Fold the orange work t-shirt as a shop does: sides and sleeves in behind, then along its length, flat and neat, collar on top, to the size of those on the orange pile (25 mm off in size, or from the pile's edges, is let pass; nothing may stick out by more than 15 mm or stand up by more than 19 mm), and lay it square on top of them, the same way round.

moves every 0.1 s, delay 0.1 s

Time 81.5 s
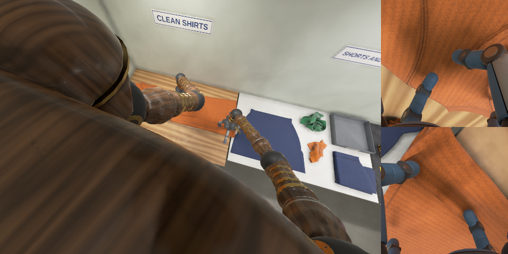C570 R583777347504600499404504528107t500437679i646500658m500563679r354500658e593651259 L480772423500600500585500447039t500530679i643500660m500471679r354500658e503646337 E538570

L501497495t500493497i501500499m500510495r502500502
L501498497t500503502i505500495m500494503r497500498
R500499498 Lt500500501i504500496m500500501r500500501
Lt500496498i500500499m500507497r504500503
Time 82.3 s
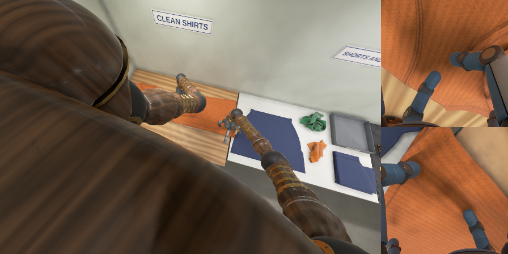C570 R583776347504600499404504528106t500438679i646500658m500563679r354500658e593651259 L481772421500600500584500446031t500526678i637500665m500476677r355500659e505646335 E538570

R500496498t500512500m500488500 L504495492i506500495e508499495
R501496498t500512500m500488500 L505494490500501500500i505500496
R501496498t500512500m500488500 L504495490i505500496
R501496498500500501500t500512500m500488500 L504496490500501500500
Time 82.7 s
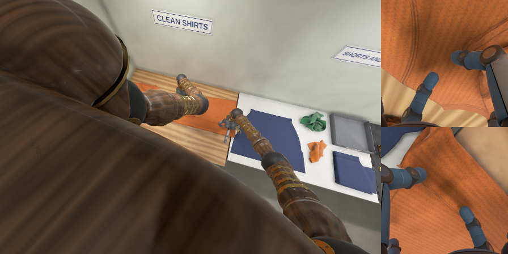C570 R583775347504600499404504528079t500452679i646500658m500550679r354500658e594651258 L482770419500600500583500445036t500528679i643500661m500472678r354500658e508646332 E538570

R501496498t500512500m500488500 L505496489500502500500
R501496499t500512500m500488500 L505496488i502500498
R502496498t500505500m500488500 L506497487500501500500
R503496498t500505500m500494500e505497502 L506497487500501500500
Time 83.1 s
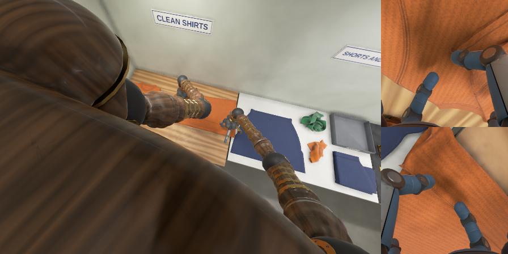C570 R583774347503600499404503528049t500468679i646500658m500536679r354500658e595651257 L484769414500600500582500443036t500528679i644500659m500472678r354500658e511647327 E538570

R503497498501500501500t500501500m500498499e505497502 L506498487499502500500
R504497498t500507497i498500502m500492496r502500502 L506499487
R504497498t500501500i501500500m500498500r499500500 L505500488500501500500
R504498498t500504499i498500501m500494498r502500502 L505501488500501500500
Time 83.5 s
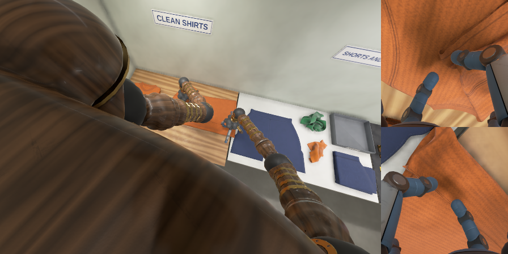C570 R585773346502600500404502528036t500473678i646500658m500528678r354500658e597651256 L487768409500600500581500441036t500528679i644500659m500472678r354500658e514648321 E538570

R504499498t500508497i496500504m500488495r505500505 L505502488500501500500
R503499498t500498501i502500498m500502501r500500499 L504503490500502500500
R503499499500500501500t500495502i505500496r497500497 L502504491
R503500499 L502505492500501500500
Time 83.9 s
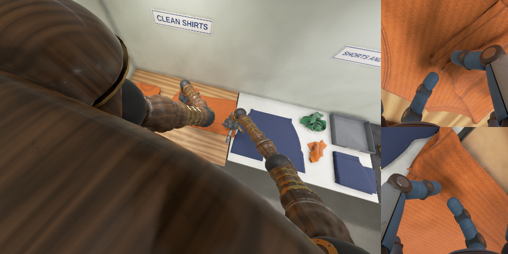C570 R586772346502600500404502528022t500478676i642500661m500520675r358500661e598651256 L489770405500600500580500440036t500528679i644500659m500472678r354500658e515650316 E538570

R502501499i501500499 L502506494500501500500
R501501498 L502506495500501500500
R501501498 L501506496500501500500
R501501498i502500498 L501506497500501500500
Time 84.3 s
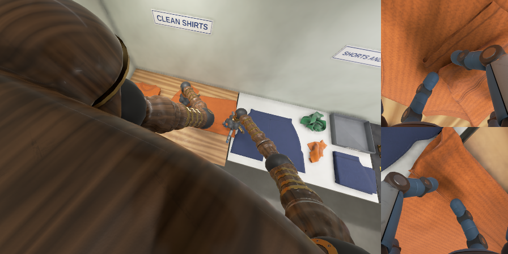C570 R587773346501600500404501528035t500473679i645500659m500527678r354500657e598651256 L490772402500600500579500439036t500528679i644500659m500472678r354500658e514651315 E538570

R501501499 L501506498500501500500
R500501499 L500506498500501500500
R500501499500500501500 L499506499
R500501499 L499505499
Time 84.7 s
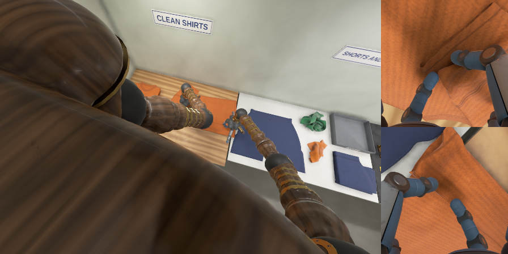C570 R588774346501600500404501528035t500473679i644500659m500527679r354500657e597651256 L490776402500600500578500437036t500528679i644500659m500472678r354500658e513651315 E538570

R500501499 L499504499500501500500
L500503499
L500502499
hold
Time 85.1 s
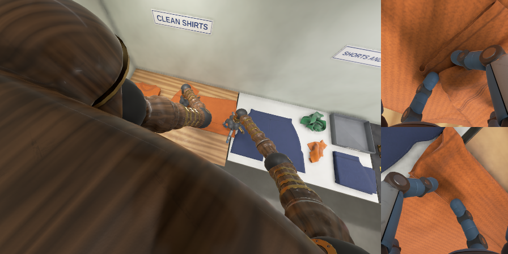C570 R588775346500600500404500528035t500473679i644500659m500527679r354500657e597651257 L490778402500600499577500437036t500528679i644500659m500472678r354500658e511652316 E538570

hold
hold
R500501499 Lm500500501
R500502499
R499503499
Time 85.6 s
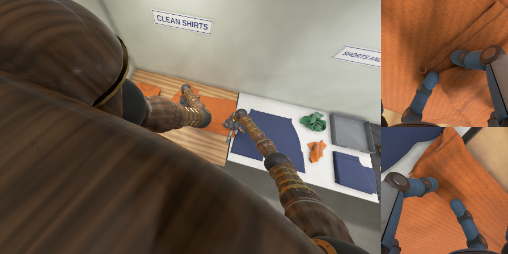C570 R588775346500600500404500528035t500473679i644500659m500527679r354500657e597650257 L490778402500600500577500437035t500528679i644500659m500472679r354500658e511652316 E538570

R499504498
R500504498
R500504499 Lm500499500
R500503499
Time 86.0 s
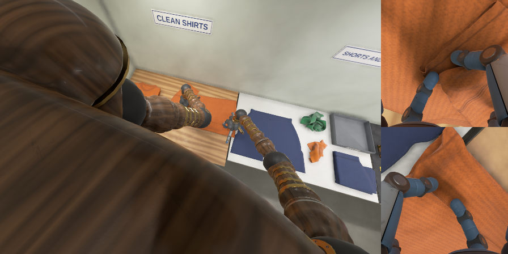C570 R588777346500600500404500528035t500473679i644500659m500527679r354500657e596650258 L490778402500600500577500437035t500528679i644500659m500473679r354500658e511652316 E538570

R500502498
hold
hold
hold
R499499499t500505500i502500498m500496500 L500499498t500495500i502500498m500505500
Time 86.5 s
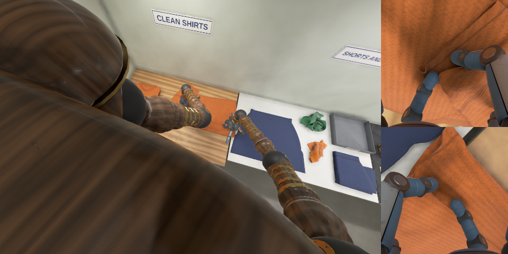C570 R588778346500600500404500528035t500473679i644500659m500527679r354500657e595650259 L490778402500600500577500437035t500528679i644500659m500473679r354500658e511652316 E538570

R498499499
R498499499t500505500m500495500 L501499498t500495500m500505500
R498499499t500505500m500495500 Lt500495500m500505500
R498499499t500505500m500495500 L501499498t500495500m500505500e502498503
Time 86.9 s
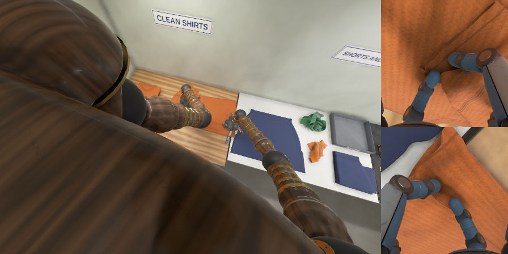C570 R587778346500600500404500528026t500478679i643500660m500523679r354500657e595650259 L490778402500600500577500437025t500522679i643500660m500477679r354500658e511652316 E538570

R498499499t500505500m500495500 Lt500495500m500506500e502498503
R498499499t500505500m500494500 L501500498t500495500m500506500
R498499500t500506500m500494500 L501500497t500495500m500506499
R498499500t500506499m500494499 Lt500495500m500507499
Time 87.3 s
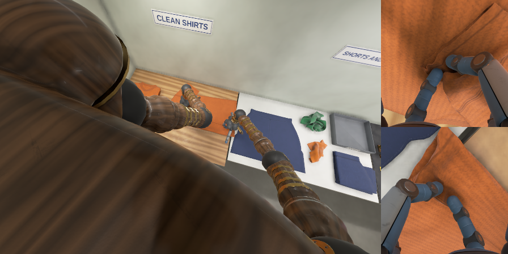C570 R586778347500600500404500528015t500484679i643500660m500518680r354500657e594650259 L491778401500600500577500437013t500516679i643500660m500483680r354500658e512652316 E538570

R498499499t500506499m500493499 Lt500495500m500506500
R498500499t500505500m499493499 L500499498t500494500m500506500
R498500499t500505500m499493499 L501499497t500494499m500507499
R498499499t500506500m500493499 Lt500494500m500508501
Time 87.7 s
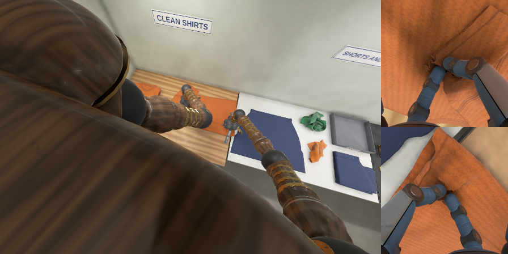C570 R585778347500600500404500528004t500490680i643500660m500513680r354500657e594650260 L491778401500600500577500437002t500510680i643500660m500489680r354500658e513652316 E538570

Rt500502499m500492500 Lt500493500m500508500
Rt500512493i501500499m500482490r503500503 Lt500491496i502500498m500511494
R499500499t500522486i498500502m500468478r507500506 Lt500480488i499500500m500528485r504500503
Rt500529481i494500505m500461468r507500506 L500502499t500472481i496500504m500541474r507500506
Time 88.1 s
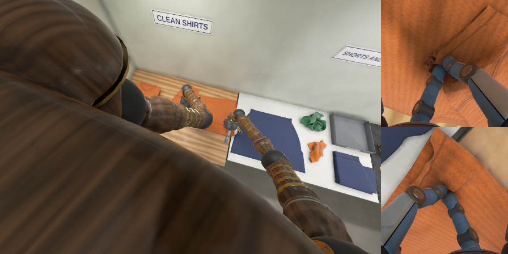C570 R585778348500600500404500528000t500492680i642500661m500510682r355500659e594650260 L491778401500600500577500436000t500509682i643500661m500490683r354500658e513652315 E538570

Rt500527482i492500506m500461469r508500506 Lt500470479i493500505m500545470r508500506
Ri491500506r508500506 Li493500505m500544469r508500506
Ri493500505r508500506 L500501498t500468478i492500506r508500506
Ri492500505r508500505 Li492500505r508500505
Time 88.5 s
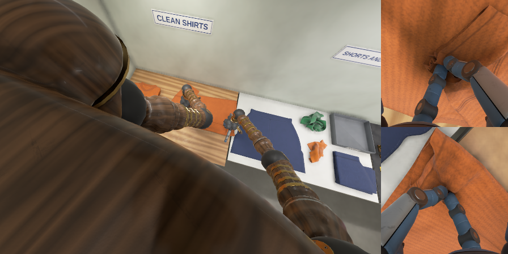C570 R585778347500600500404500528000t500493679i632500668m500511681r365500667e594650260 L491778401500600500577500437000t500512682i634500667m500494682r364500665e513652315 E538570

Ri492500505r508500505 Li493500504r508500505
Rr508500505 Lr508500505
R499499498i495500503r508500505 L500498497i494500503r508500505
R499498497i496500502 L499495496i493500504r509500505
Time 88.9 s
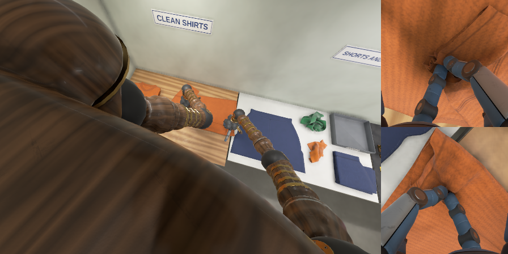C570 R585778347500600500404500528000t500493679i625500673m500511681r375500673e594650260 L491778401500600500577500437000t500512682i626500672m500494682r374500672e513652315 E538570

R499497497 L499493496i493500503r507500504
R500496497i497500501 L499491496i495500502r505500502
R499495496i497500501 L499489495i496500501r503500501
R499495496i497500501 L498488494i497500501r502500501
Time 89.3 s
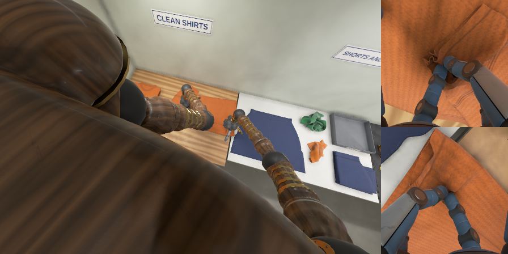C570 R585777347500600500404500528000t500493679i620500675m500511681r379500676e594651259 L491775399500600500577500437000t500511682i618500676m500494682r383500676e514651312 E538570

R499495496i496500501 L498487494r502500501
R499494496i497500501 L498487494500499500500
R499494496 L499486493r501500500
R499494496 L498485492
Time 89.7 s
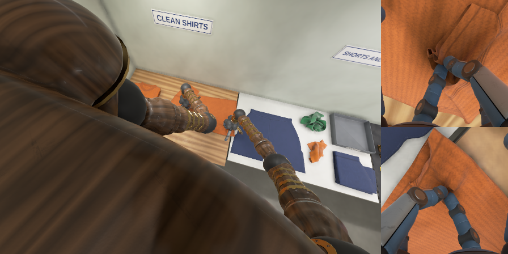C570 R584775345500600500404500528000t500493679i616500677m500511681r379500676e596652256 L490769397500600500578500437000t500511682i616500677m500494682r385500677e517651309 E538570

R498494495 L498484491e509495494
R499493495 L497484491500499500500
R499493495 L497484490
R498493495 L497484489
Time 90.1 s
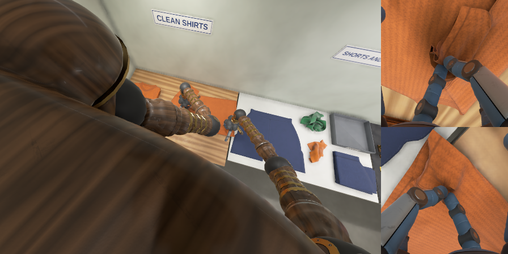C570 R584772344500600500404500528000t500493679i615500677m500511681r379500676e597652253 L489763393500600500578500438000t500511682i615500677m500494682r385500677e521649304 E538570

R499493494 L497484488
R498493494 L496484487
R498493493 L495484486
R498493493 L495485485499499500500
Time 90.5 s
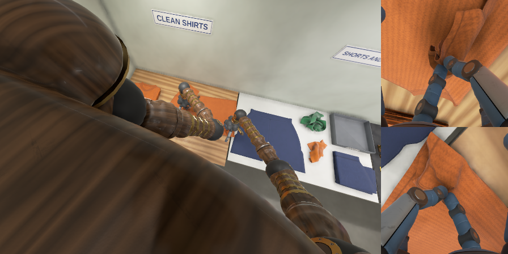C570 R583769342500600500404500528000t500493679i615500677m500511681r379500676e598653250 L487756389500600500578500438000t500511682i615500677m500494682r385500677e524648299 E538570

R498494493 L495485485
R497495493 L496486485
R498495492e504500495 L495487485500499500500
R498495492e504500494 L495488484
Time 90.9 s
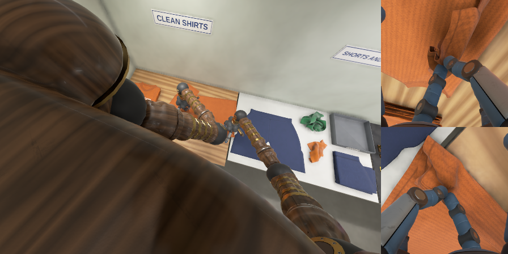C570 R582767339500600500404500528000t500493679i615500677m500511681r379500676e599655246 L486749382500600500579500439000t500511682i615500677m500494682r385500677e527646293 E538570

R498495493e502501494 L495488483
R497496492e501501495 L495489484
R498497493 L495491484
R498497493 L495492484499499501500
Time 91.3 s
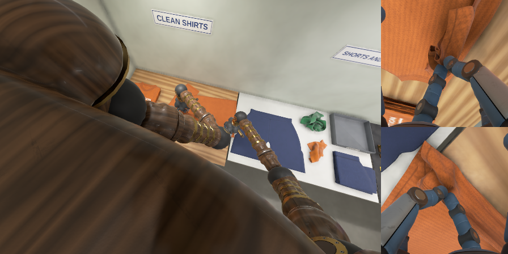C570 R582765336500600500404500528000t500494679i615500677m500511681r380500676e600656242 L483744376500600501579500439000t500511682i615500677m500494682r385500677e530645288 E538570

R497497493 L495492485
R497497493 L495492486
R498498493 L495493486
R498498494 L495494487
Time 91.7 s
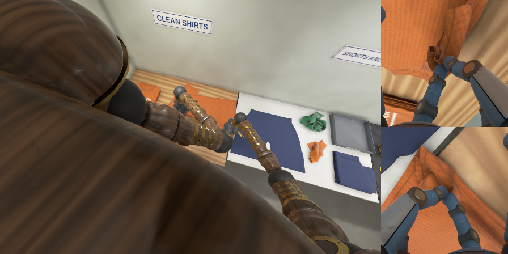C570 R581764334500600500404500528000t500494679i615500677m500511681r380500676e601656239 L481741369500600500580500440000t500511682i615500677m500494682r385500677e532643283 E538570

R498498494 L496495487
R498498495 L496495488500499500500
R498498495 L497496490
R499499496 L497496491
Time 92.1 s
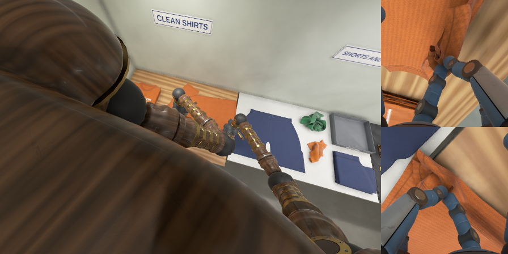C570 R580764332500600500404500528000t500494679i615500677m500511681r380500676e600657236 L480739364500600500580500440000t500511682i615500677m500494682r385500677e534641280 E538570

R499499496 L497496493
R498498497 L497497494
R498499498
L499499498
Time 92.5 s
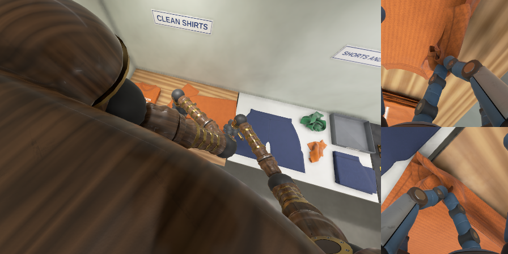C570 R580764331500600500404500528000t500494679i615500677m500511681r380500676e600658235 L479738361500600500580500440000t500511682i615500677m500494682r385500677e535640278 E538570

hold
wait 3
L499500500
L498501500
hold
